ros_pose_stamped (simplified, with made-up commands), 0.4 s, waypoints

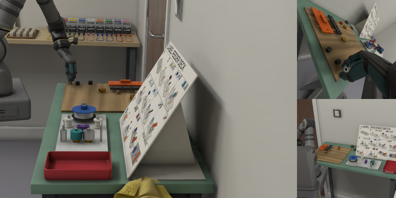R 353 106 36, 0 0 -100, 17 -98 0, 15, tips 13 25 104, 20 52 105, 5 53 105. Base. Camera -42 -1750 541, 35 89 -29, 93 -35 5
pose: {position: {x: 0.3534, y: 0.1062, z: 0.0356}, orientation: {x: -0.996, y: -0.087, z: -0.001, w: 0.001}}
gripper: {position: 0.0146}
thumb: {thumb_x: 0.0128, thumb_y: 0.0254, thumb_z: 0.1044}
index: {index_x: 0.0201, index_y: 0.0518, index_z: 0.1054}
middle: {middle_x: 0.0051, middle_y: 0.0533, middle_z: 0.1050}
base: {forward: 0.0000, left: 0.0000, turn_left: 0.000}

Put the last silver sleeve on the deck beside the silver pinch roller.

pose: {position: {x: 0.3533, y: 0.1061, z: 0.0347}, orientation: {x: -0.996, y: -0.088, z: -0.001, w: 0.002}}
gripper: {position: 0.0000}
thumb: {thumb_x: 0.0127, thumb_y: 0.0307, thumb_z: 0.1027}
index: {index_x: 0.0192, index_y: 0.0490, index_z: 0.1046}
middle: {middle_x: 0.0051, middle_y: 0.0505, middle_z: 0.1042}
base: {forward: 0.0000, left: 0.0001, turn_left: 0.000}
